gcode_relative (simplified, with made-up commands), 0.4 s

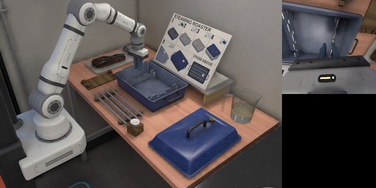R 618 106 992, 0 1 -100, -22 98 1, 18. Base. Camera -194 -1014 1781, 49 66 -57, 80 -60 -2

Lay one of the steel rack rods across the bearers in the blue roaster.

G91 G1 X-31.3 Y-28.7 Z13.0 A0.0 B0.0 C15.7 S17.6
